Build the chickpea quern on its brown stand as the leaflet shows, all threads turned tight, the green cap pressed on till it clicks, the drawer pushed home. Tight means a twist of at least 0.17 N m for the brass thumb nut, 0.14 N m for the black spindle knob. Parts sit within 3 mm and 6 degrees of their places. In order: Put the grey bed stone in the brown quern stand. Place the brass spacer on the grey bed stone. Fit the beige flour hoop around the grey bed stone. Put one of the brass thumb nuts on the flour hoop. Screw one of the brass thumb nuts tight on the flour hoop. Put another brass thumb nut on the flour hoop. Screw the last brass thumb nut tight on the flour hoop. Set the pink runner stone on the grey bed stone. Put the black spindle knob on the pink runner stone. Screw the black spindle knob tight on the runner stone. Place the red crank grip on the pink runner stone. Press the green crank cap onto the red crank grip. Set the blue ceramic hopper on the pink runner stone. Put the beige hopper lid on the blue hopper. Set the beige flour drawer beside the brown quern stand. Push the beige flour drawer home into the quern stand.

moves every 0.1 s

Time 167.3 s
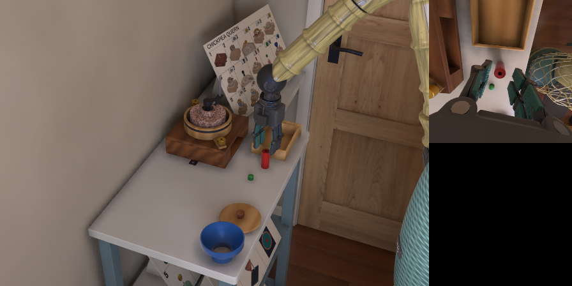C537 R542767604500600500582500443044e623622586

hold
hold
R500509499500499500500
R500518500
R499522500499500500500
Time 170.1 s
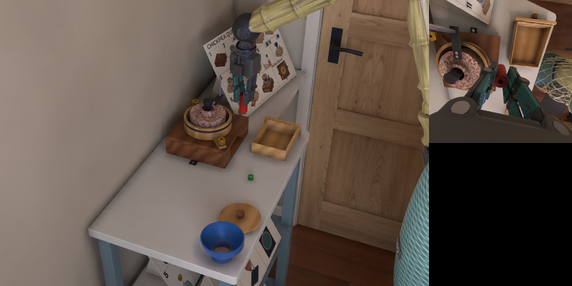C537 R523738633500600499583500444022e625625597

R472463541e486510515
R472464541e483512515
R472468541e480514516
R473473540e477516515
R478486532e479515513
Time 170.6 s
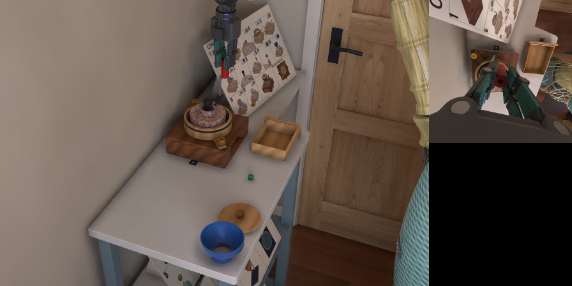C537 R508721655500600499583500443022e616632605

R485498521e484512509
R493502509e491506504
R498500502e497502501
hold
hold
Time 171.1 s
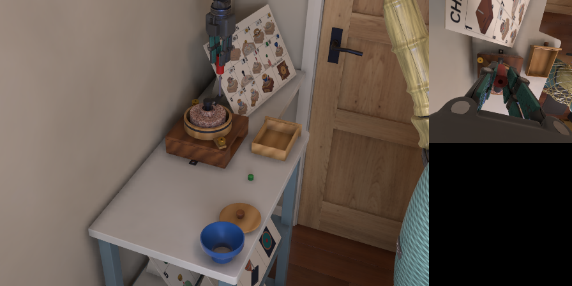C537 R506722659499600499583500444022e612635608

R500505499500501500500
R501510499
R500511499
R500508499
R500505499
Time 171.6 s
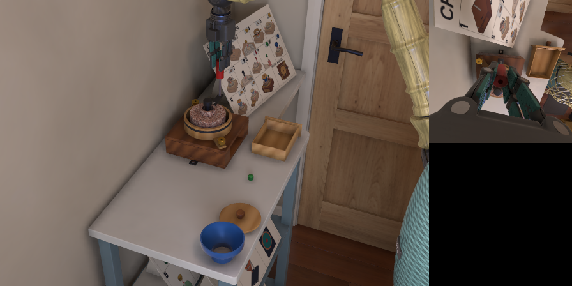C537 R506726659500600499582500443022e611636608

hold
hold
hold
R500509499
R500520499e497504506
R500527500e496506507
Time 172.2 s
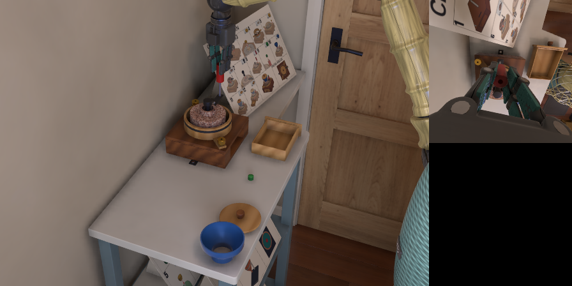C537 R506731658500600499582500443022e610637609

R500527500e494506506
R501524499e494505504
R500518499e495504503
R500513499e497503503
R500509499
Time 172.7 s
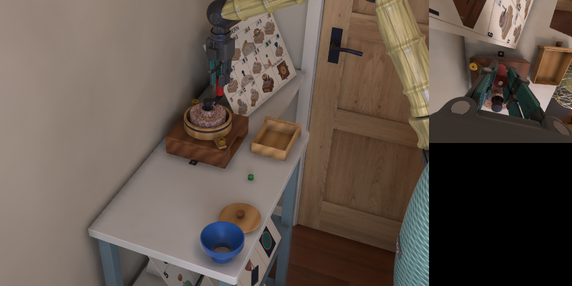C537 R506743659500600499582500443022e608639611

hold
hold
R500500499500500500515
hold
hold
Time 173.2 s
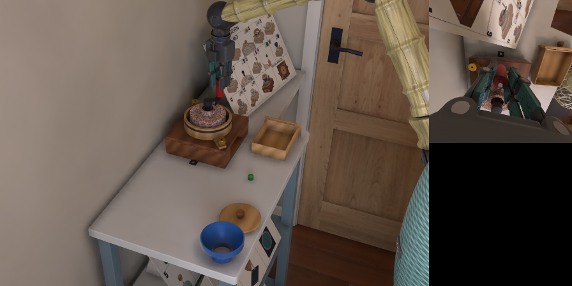C537 R506744658499600499582500443034e607640612

hold
hold
hold
R500487500
R500475499
R501468497
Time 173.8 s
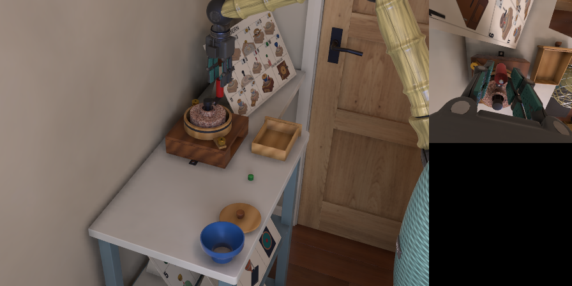C537 R506739659499600499582500443037e608638610

R503470493e509492493
R507482479e513488489
R513496464e515484482
R517510452e514482477
R518519446e512484476
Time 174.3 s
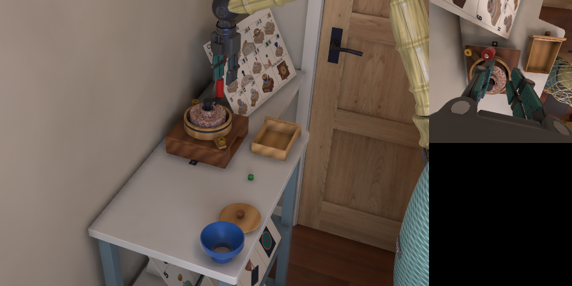C537 R511733644499600499582500443037e615631602

R518527446e509486477
R518530447e506489478
R518532448e502491478
R517533448e499493479
R517534449e495494480
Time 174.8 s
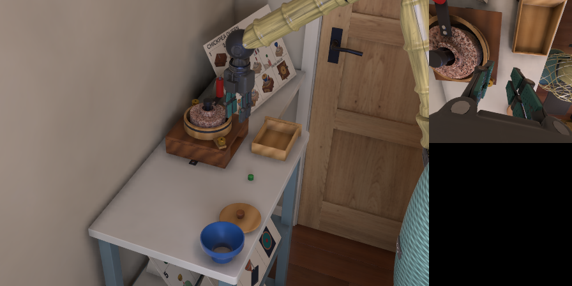C537 R520749615499600500582500443037e618625589

R517536451e492496480
R517537452e489498480
R515537455e486501481
R511532465e485502487
R507524478e487503493
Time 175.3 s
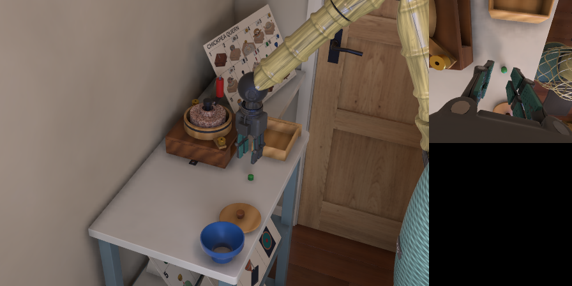C537 R528769591500600500582500443037e611624578

R504513490e493503498
R502504497e498502501
R500499499500500500500e500500502
Re500500501
R500500500
